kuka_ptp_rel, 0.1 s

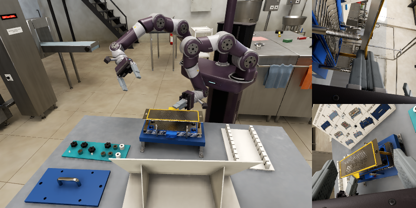R joints 11 33 28 59 -118 -71 -61, 595 -102 297, 21 81 -54, 46 -57 -68, 93. L joints -37 55 27 122 42 -108 -74, 455 68 165, 100 4 -1, 1 0 100, 3. Torso joints 746. Base. Camera 1003 587 651, -54 -66 -52, -76 65 -4

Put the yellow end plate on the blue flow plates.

R: GRIP(94.0)
L: PTP_REL {A1 -0.06, A2 0.56, A3 0.10, A4 -0.58, A5 0.12, A6 -0.18, A7 0.07}
L: GRIP(0.0)
